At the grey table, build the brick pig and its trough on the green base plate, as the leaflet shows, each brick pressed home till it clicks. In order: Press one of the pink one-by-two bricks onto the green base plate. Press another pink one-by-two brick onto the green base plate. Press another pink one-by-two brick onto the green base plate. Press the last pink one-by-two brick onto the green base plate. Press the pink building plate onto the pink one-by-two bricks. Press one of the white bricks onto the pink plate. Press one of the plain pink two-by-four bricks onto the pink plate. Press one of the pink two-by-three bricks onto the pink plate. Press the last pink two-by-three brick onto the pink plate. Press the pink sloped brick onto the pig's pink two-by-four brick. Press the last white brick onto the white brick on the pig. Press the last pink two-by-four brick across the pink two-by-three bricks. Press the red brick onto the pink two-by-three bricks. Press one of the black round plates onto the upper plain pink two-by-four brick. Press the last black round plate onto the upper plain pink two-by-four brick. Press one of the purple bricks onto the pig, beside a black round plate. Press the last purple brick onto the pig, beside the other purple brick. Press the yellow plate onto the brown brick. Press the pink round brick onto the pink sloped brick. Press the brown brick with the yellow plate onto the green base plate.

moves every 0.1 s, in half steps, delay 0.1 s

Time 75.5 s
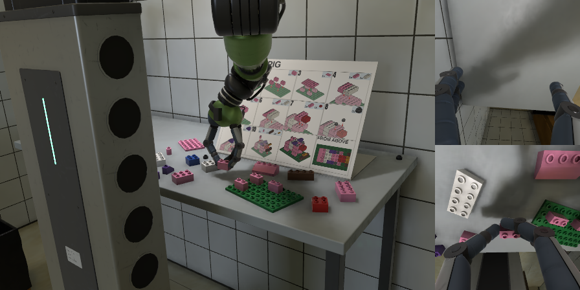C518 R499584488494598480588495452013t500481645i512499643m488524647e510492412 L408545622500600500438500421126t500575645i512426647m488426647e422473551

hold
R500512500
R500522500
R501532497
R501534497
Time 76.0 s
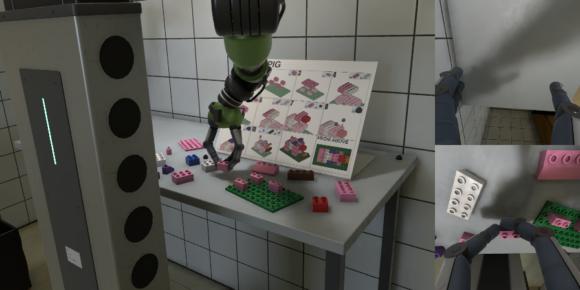C518 R498585488494598480587496452013t500481645i512499643m488524647e510492413 L408545622500600500438500421126t500575645i512426647m488426647e422473551

R501530497
R501524497
Rm500483495
R499508498
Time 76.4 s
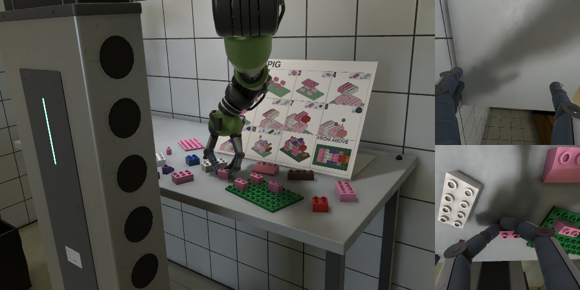C518 R499590488494598480587496452013t500481645i512499643m488524647e510492416 L408545622500600500438500421126t500575645i512426647m488426647e422473551

hold
hold
hold
R501500497t500504499m500491498 L511506495504500500500t500491500i500509500m500509500
R501498497t500499500m500499500 L524516489508500498500t500488500i500512500m500512500
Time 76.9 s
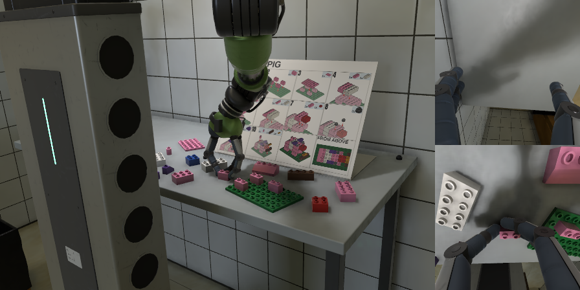C518 R499591488494598480587496452013t500481645i512499643m488524647e510492416 L408545622500600500438500421126t500575645i512426647m488426647e422473551

R501496497t500498500i500502500m500501500 L548532475517500499500t500489500i500511500m500511500
R501492497t500497500i500503500m500503500 L572546460523500498500t500489500i500511500m500511500
R499484498t500497500i500505501m500504500 L594556432531498496500t500489500i500511500m500511500
R500476496t500492500i500514502m500507499 L602558408537496494500t500489500i500511500m500511500
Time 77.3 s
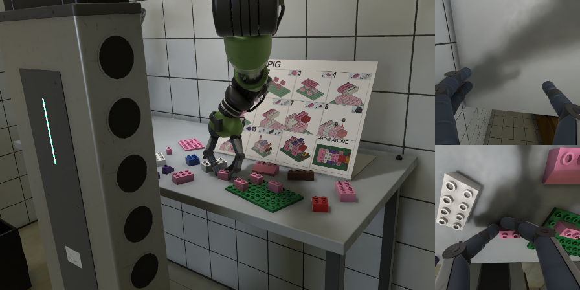C518 R499590488494598480587496452017t500479645i512500643m488526647e510492416 L414550620501600507438506422105t500562646i512440647m488440647e424477545

R503464496t500491501i500521503 L600546380533492491500t500489500i500511500m500511500
R509454496502502499500t500494501i500522503m500502500 L591532360528490489500t500489500i500511500m500511500
R532448494502510499500i500517502m500498500 L582518349523488487500t500489500i500511500m500511500
R562450491504520498500i500510501 L575508343518488487500t500489500i500511500m500511500
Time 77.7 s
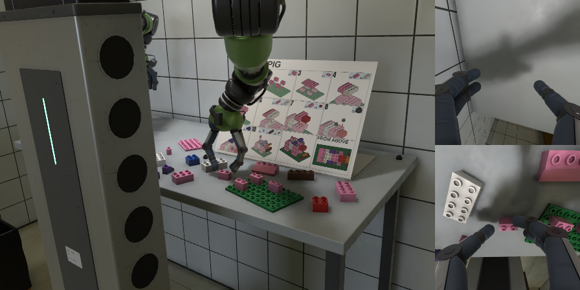C518 R499586488494598480587496452037t500471646i512518646m488532647e510492413 L430558604503597525441522422078t500548646i512453647m488453647e428489519

R600462486507530497500 L572502343513488485500t500498500i500501500m500501500
R627478483511540495500 L572500343506488484500t500490498i500508499m500508499
R644490472512548492500 L576506347499488483500t500498500i500501500m500501500
R648498462511552490500i500501500 L581514352492490484500t500489498i500509499m500509499
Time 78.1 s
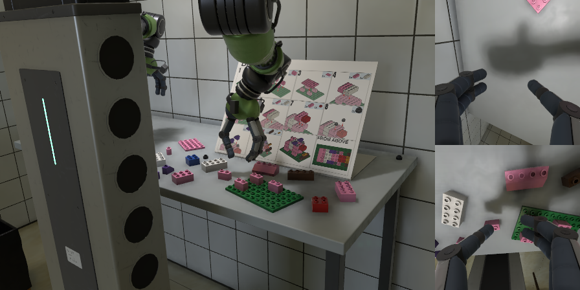C518 R512579487492599485580497440041t500470646i512528646m488529647e506491408 L442559580508594534449533421061t500539646i512461647m488461647e424493492

R646502445510554489500 L586522358487490482500t500499500i500502500m500502500
R641504434512556488500 L592528362481492483500t500493499i500506499m500506499
R636504423509554487500 L595532365477492484500t500503501i500499500m500499500
R629504417509552487500 L596534366473492489500
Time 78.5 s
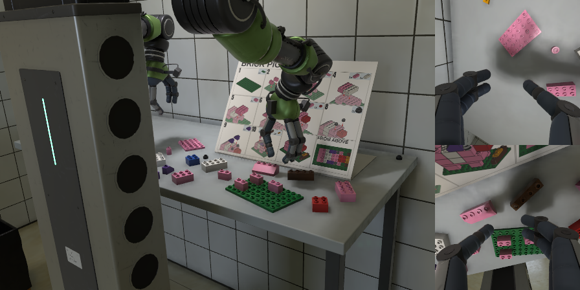C518 R536579480493600494559499419041t500470646i512528646m488529647e497490409 L457562557514594530457533416048t500532645i512467646m488467646e417491479

R615504420506544489500 L598536366471492494500
R598504425504536489500 L599534367470492501500
R572504442503526492500 L601534366470492507500
R549502459501516493500 L602534368472492515500
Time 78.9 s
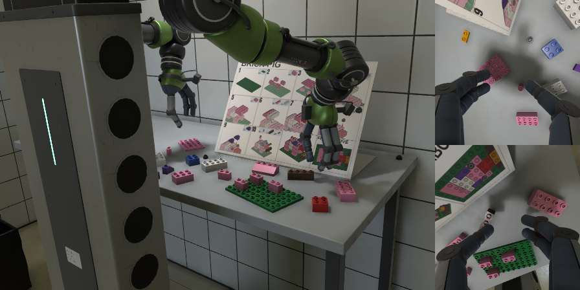C518 R555579468497600500536501407042t500470646i512529646m488529647e492490415 L472567535517597517462523410051t500535646i512466646m488466646e412491480

R528502476 L594532376476492520500
L585528389480492523500
L564520415485494520500
L547514440492496515500
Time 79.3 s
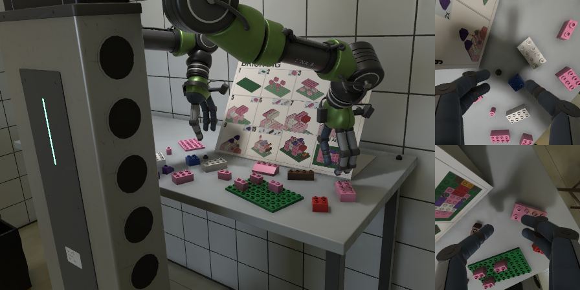C518 R561580463500600500529500404042t500470646i512529646m488529647e492490418 L487572516507600505465507407052t500535646i512466646m488466646e417492489

L526508466
hold
L504500494
hold
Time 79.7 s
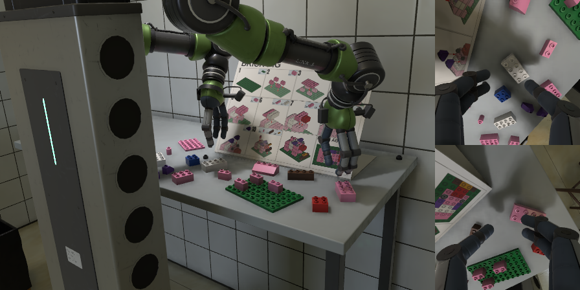C518 R562580463500600500529500404042t500470646i512529646m488529647e492490418 L493574508500600502467502406052t500535646i512466646m488466646e423493493

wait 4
R498498501
hold
hold
hold
B500500499
B496500490
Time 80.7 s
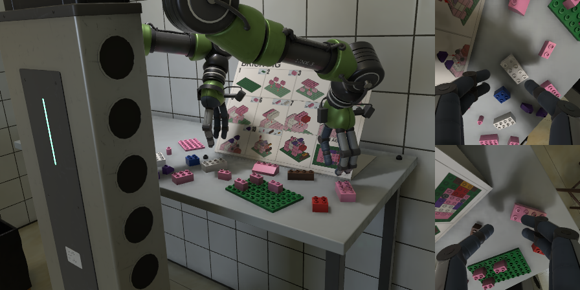C518 R562580463500600500529500404042t500470646i512529646m488529647e492490418 L493574508500600501467501406052t500535646i512466646m488466646e423493493

B489500473
B481501455
B477501443
B475502438
